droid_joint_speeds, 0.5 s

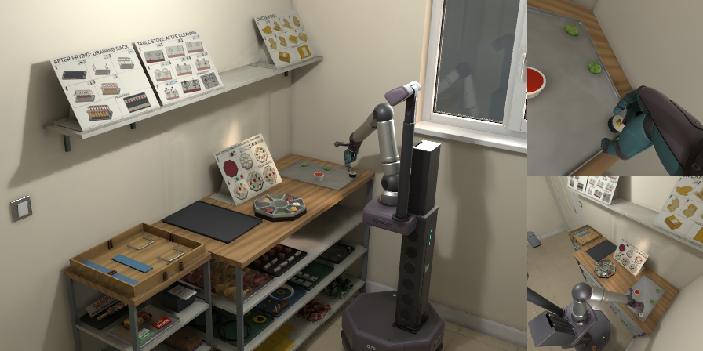R joints 22 17 -12 112 -25 17 40, 460 -275 81, 0 1 -100, 64 -77 0, 30, tips 15 16 124, 15 78 125, 7 43 74, -10 40 66, -21 39 60. Torso joints 608. Base. Camera -1119 2803 1406, 53 -76 -37, -82 -57 0

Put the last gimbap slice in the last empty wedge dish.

[0.01, 0.19, -0.14, -0.10, 0.01, -0.06, 0.13, 0.69, 0.000, 0.000, 0.000, 0.000, 0.000, 0.000, 0.000, 0.000, 0.000, 0.000, 0.000, 0.000, 0.000, 0.000, 0.000, 0.000, 0.000, 0.000, 0.000]
